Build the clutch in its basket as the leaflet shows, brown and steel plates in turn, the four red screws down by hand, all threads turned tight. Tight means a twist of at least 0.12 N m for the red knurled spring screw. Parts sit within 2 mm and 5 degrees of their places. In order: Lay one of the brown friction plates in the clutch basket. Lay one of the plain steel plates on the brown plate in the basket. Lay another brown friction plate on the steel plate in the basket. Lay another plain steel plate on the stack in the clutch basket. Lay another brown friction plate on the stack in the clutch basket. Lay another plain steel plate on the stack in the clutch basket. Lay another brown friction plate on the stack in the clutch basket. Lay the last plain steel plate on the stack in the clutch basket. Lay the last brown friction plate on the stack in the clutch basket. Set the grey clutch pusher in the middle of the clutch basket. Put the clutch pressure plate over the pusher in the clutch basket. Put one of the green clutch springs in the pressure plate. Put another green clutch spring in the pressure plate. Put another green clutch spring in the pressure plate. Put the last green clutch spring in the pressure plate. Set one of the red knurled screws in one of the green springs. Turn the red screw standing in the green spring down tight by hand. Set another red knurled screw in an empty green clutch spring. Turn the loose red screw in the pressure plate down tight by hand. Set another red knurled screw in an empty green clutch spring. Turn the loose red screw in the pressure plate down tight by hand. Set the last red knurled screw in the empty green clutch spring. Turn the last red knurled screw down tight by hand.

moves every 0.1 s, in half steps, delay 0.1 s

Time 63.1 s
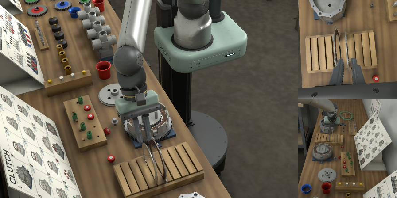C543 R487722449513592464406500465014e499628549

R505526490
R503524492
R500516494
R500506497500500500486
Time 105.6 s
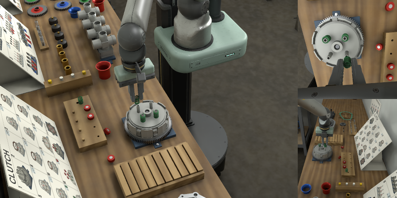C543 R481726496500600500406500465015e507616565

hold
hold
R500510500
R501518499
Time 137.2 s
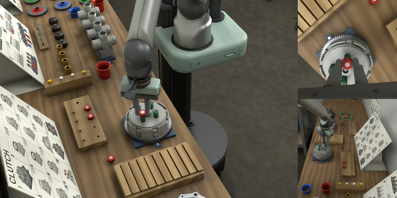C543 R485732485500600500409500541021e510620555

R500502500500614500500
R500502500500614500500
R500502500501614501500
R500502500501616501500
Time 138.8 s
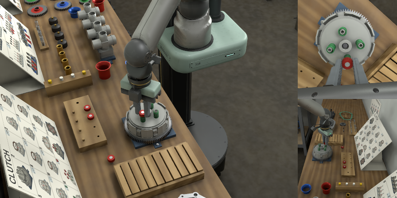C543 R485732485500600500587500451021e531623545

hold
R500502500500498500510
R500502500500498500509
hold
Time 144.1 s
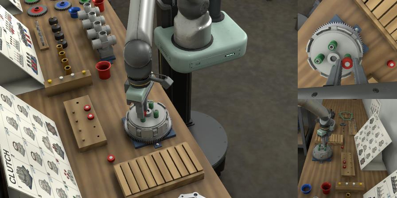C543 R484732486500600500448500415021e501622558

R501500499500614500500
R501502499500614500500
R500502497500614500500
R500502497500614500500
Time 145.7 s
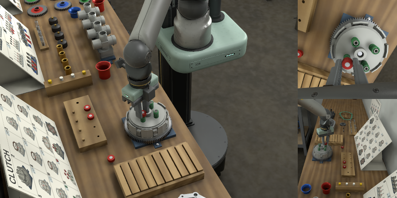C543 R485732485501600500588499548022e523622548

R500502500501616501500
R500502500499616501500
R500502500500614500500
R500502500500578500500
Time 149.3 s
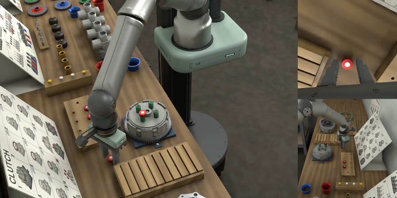C543 R459753458500600500422500563021e494649529

hold
hold
R500498500500498500500
R500484500500464500500
R500464500500420500500
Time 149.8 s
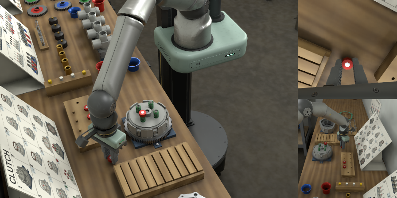C543 R460752458500600500419500559021e493648530

R503444503500398500500
R505430506500394500500
R513426512500394500500
R522430518500394500500
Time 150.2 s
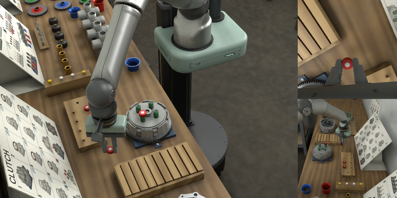C543 R460739459500600500401500486021e490642538

R532438527500394500500
R542448538500394500500
R550460544500394500500e500458554
R555472547501394499500e500464554
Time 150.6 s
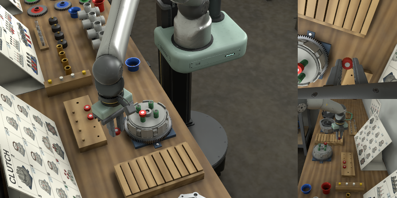C543 R469726466500600499443499418021e491632549

R557486549501394499500e503468551
R558494550500394500500e504470547
R558498553500394500500e506472546
R559500552500394500500e504476544
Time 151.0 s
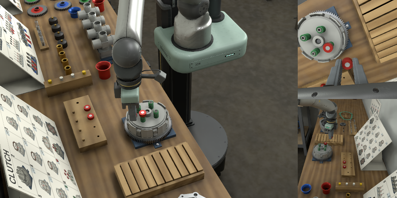C543 R481723478500600500522500402021e492625560

R558504550500396500500
R552510547501396499500
R536520532501394499500
R518528514500396500500
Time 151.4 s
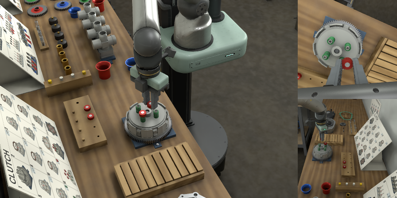C543 R494725488500600500586500449021e491622567

R505520503500432500500
R501508501500476500500
R500502500500496500500
hold
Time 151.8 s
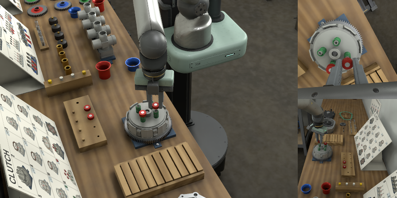C543 R495728489500600500599500488021e488624567

hold
hold
R500506500
R500514500
R500514500
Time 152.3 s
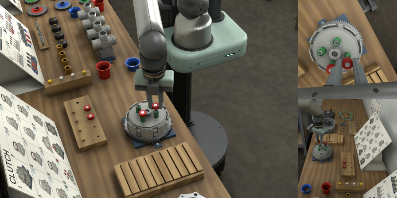C543 R495729489500600500599500488021e487624567

R500512500500508500500
R500508500500548500500
R500502500500592500500
R500502500500612500500
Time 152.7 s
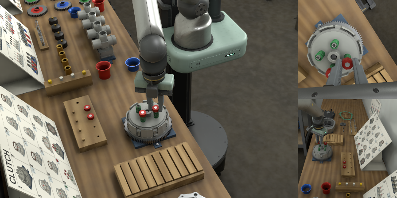C543 R495731489500600500593500462021e491623565

R500502500500614500500
R500502500500614500500e530490492
R500502500500614500500
R500500500500614500500
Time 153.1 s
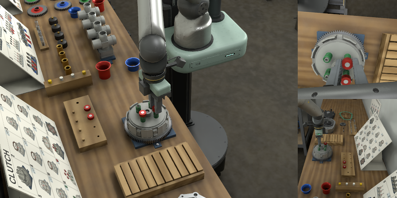C543 R495731489500600500530500405021e498620563

R500500500500616500500
R500500500500616500500
R500500500500614500500
R500500500501614499500
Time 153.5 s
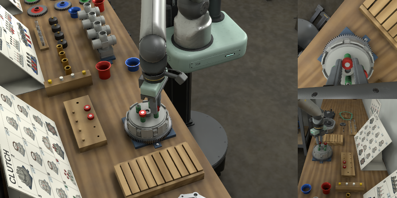C543 R495731489500600500444500417021e506619561

R500500500501614499500
R500500500500614500500
R500500500500616500500e517498495
R500500500501616499500
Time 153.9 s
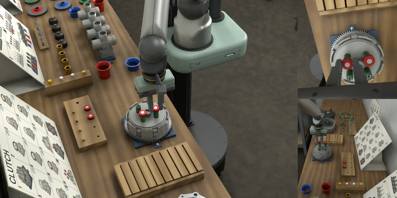C543 R495731489500600500400500490021e511618560

R500500500501614499500
R500500500500614500500
R500500500500614500500
R500500500500616500500
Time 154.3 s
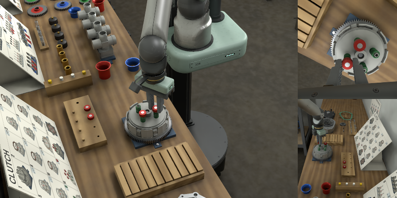C543 R495731489500600500430500571021e516618558

R500500500500616500500
R500500500500614500500
R500500500500614500500e516500494
R500500500500614500500
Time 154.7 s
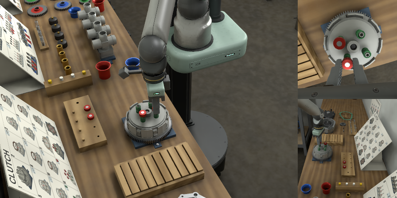C543 R495731489500600500511500599021e520618556

R500500500500614500500
R500500500500616500500
R500500500500616500500
R500500500500614500500
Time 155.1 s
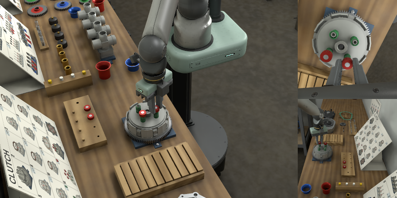C543 R495731489500600500584500554021e525618555

R500500500500610500500e516502494
R500500500500586500500
R500500500500560500500
R500500500500548500500
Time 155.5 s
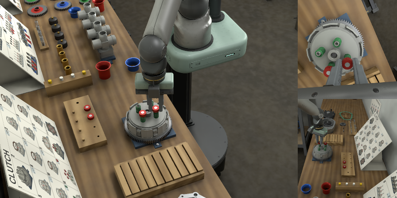C543 R495731489500600500599500483021e529618553

R500500500500546500500e523506490
R500500500500542500500e547512480
R500500500500524500500
hold
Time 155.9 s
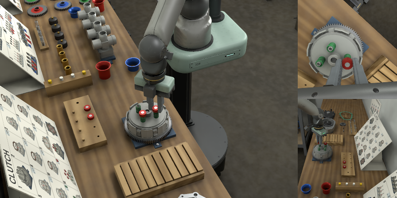C543 R495731489500600500588500453021e535620551

hold
hold
R500500500500500500510
hold
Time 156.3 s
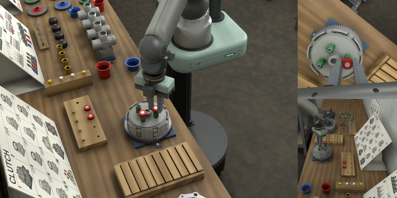C543 R495731489500600500588500452022e535620551

hold
R500498500500468500500e509502495
R500498500501420499500
R500500500500394500500
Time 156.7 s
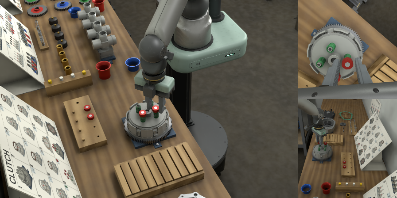C543 R495731489500600500598500479031e535620550

R497500500500388500500
R501500501500386500500
R500500500500384500500
R500500500500384500500
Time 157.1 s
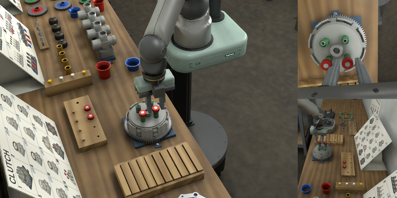C543 R495731489500600500578500562031e530618553

R501500499499386499500
R500500500499386499500
R499500501500386500500
R500500500500386500500
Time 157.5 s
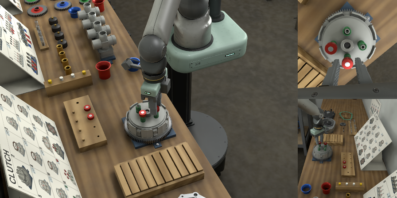C543 R495731489500600500501500600031e525618555

R500500500500386500500
R500500500500386500500
R500500500500384500500
R500500500500384500500
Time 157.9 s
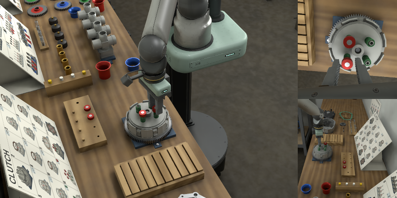C543 R495731489500600500431500572031e520617556

R500500500500386500500
R500500500500386500500
R500500500500386500500
R500500500500386500500
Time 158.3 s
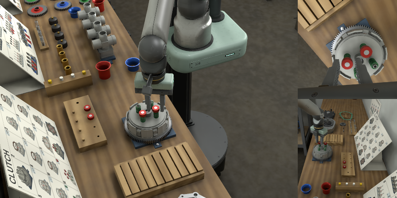C543 R495731489500600500402500481031e516617558

R500500500500386500500
R500500500500386500500
R500500500500384500500e471504510
R500500500500384500500
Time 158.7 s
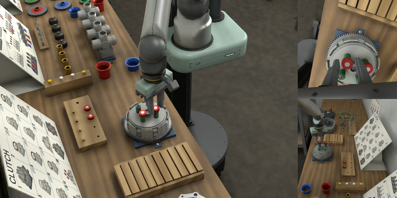C543 R495731489500600500444500417031e510618560

R499500501500386500500
R500500500500386500500
R500500500499386499500
R500500500499386499500e465506509
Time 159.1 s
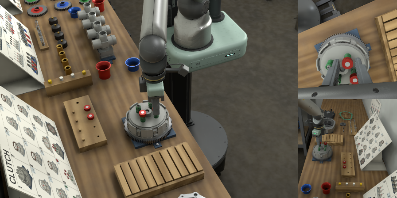C543 R495731489500600500539500408031e505619561

R500500500500386500500
R500500500500386500500
R503502500500386500469e457514512
R500500500500416500500e454516511
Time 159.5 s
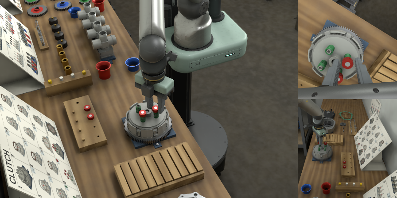C543 R495731489500600500593500462028e496621564

R499500499499464499500
hold
hold
R500500500500532500500
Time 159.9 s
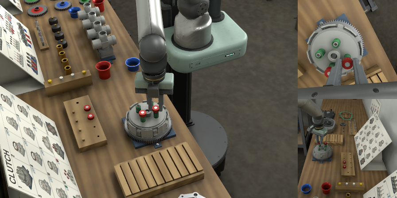C543 R495731489500600500599500489021e493622564

R500502500500580500500
R500502500500608500500
R500502500500614500500
R500502500500614500500
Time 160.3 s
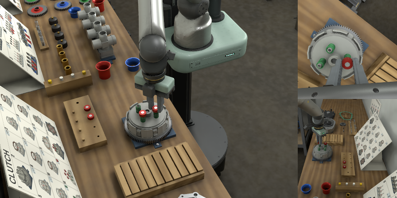C543 R495731489500600500566500425021e500620563

R500502500500616500500
R500502500500616500500
R500502500500614500500
R500502500500614500500
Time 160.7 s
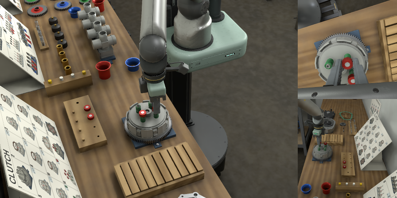C543 R495731489500600500494500400021e507618561

R499502501500614500500
R499502501500614500500
R499502501500616500500e516500494
R500502500500616500500
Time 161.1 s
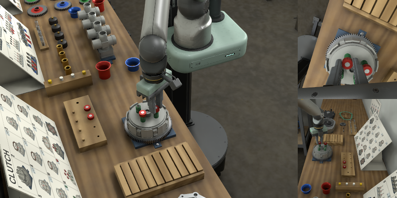C543 R495731489500600500413500451021e512618559

R499502501500614500500
R499502501500614500500
R499502501501614499500
R500502500501614499500
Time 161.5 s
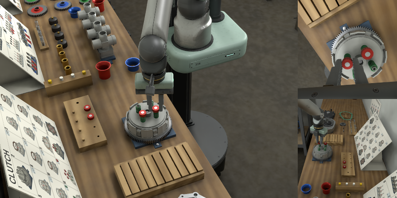C543 R495731489500600500403500526021e516618558

R500502500501616501500
R500502500501614501500
R500502500500614500500
R500502500500616500500
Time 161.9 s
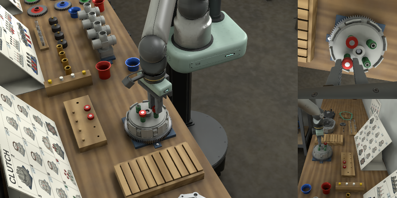C543 R495731489500600500459500591021e521618556

R500502500500616500500
R500502500500614500500e515502492
R500502500500614500500
R500502500500614500500
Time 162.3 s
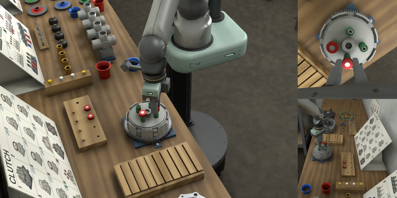C543 R495731489500600500545500589021e526618555

R500502500501614499500
R500502500501614499500
R500502500501614501500
R500502500501616501500
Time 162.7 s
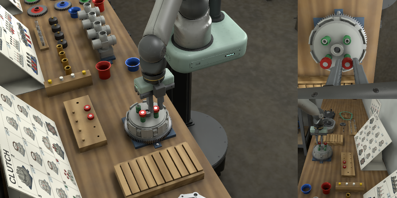C543 R495731489500600500599500510021e531619552

R500502500500614500500
R500502500500584500500e531510486
R500502500500536500500
hold
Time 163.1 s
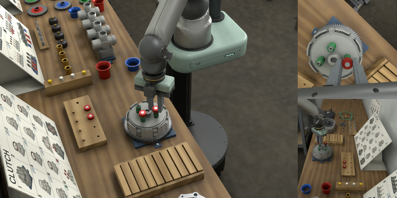C543 R495731489500600500588500453021e537620550

hold
R499502499500500500510
R499502499500500500509
R500500500
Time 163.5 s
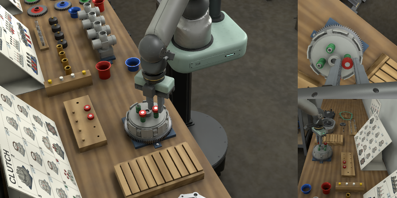C543 R495732489500600500587500452031e537620550

hold
R500500500500488500500
R500500500500446500500e502502496
R500500500500404500500
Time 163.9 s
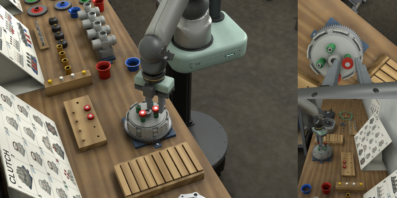C543 R495731489500600500595500469030e537620550

R500500500500388500500
R497500500500386500500e464492513
R500500500500384500500
R500500500500386500500
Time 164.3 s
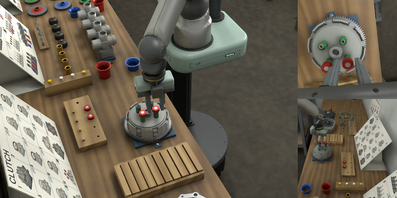C543 R495732489500600500585500553030e531619552

R500500500500386500500
R500500500500386500500
R500500500501386499500
R500500500501384499500
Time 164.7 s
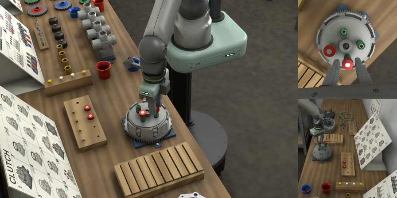C543 R495732489500600500523500597030e526618554

R500500500499384499500
R501500501499386499500
R500500500500386500500
R500500500500386500500
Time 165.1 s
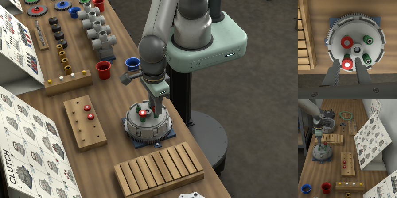C543 R495732489500600500430500572030e521618556

R500500500500386500500
R500500500500386500500
R500500500500386500500
R500500500500386500500e473502508
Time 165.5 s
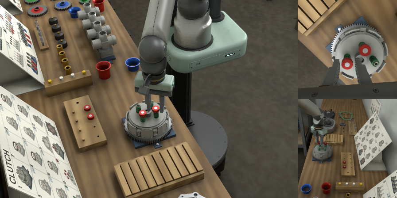C543 R495732489500600500400500503030e516618557

R500500500500386500500
R499500501500386500500
R500500500500384500500
R500500500501384499500
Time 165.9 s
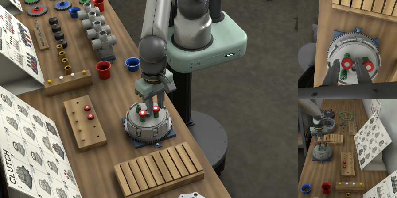C543 R495732489500600500444500417030e511618559

R500500500501386499500
R500500500499386499500
R500500500499386499500
R500500500500386500500
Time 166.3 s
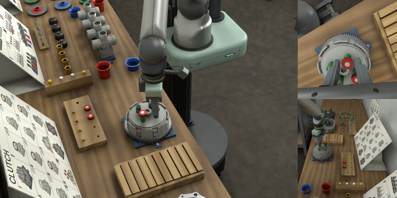C543 R495731489500600500518500402030e506619561

R500500500500386500500
R500500500499386499500
R500500500499386499500e463510509
R500500500500396500470e450514513
